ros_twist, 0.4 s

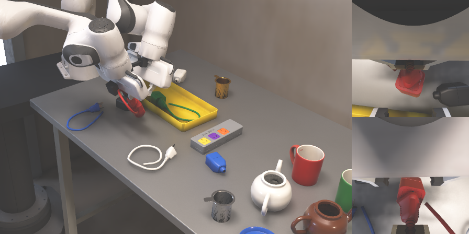R 602 250 125, -9 35 -93, 99 16 -3, 9. L 590 312 123, 6 -36 -93, -98 -18 0, 49. Camera 1733 -436 861, -67 52 -53, 60 80 4

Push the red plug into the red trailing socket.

right_twist: {linear: {x: 0.000, y: 0.000, z: 0.000}, angular: {x: 0.00, y: 0.00, z: 0.00}}
right_gripper: {position: 0.000}
left_twist: {linear: {x: 0.007, y: -0.033, z: -0.002}, angular: {x: 0.00, y: 0.00, z: 0.00}}
left_gripper: {position: 0.048}
